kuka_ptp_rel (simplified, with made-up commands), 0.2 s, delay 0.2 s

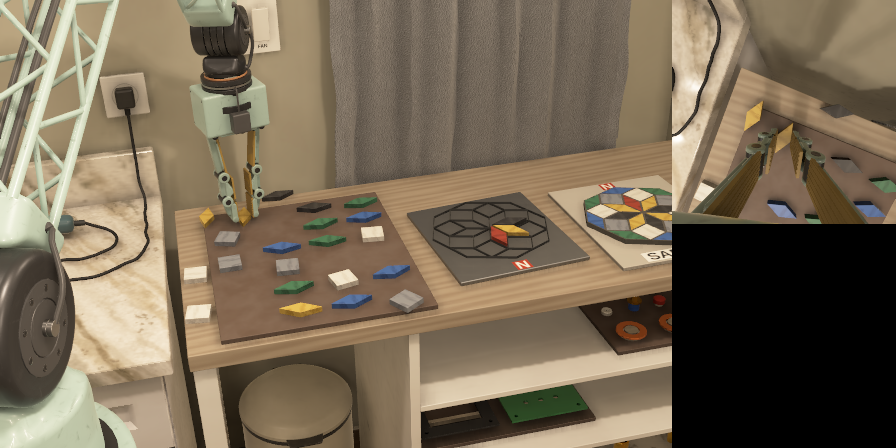R joints -47 51 93 0 36 -35, 606 619 39, 0 0 -100, 99 -14 0, 26. Torso joints 151. Camera -43 -733 792, 47 74 -48, 83 -56 -6

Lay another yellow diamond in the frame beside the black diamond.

PTP_REL {A1 0.07, A2 -0.54, A3 -0.01, A4 0.01, A5 0.55, A6 -0.08}
GRIP(20.1)
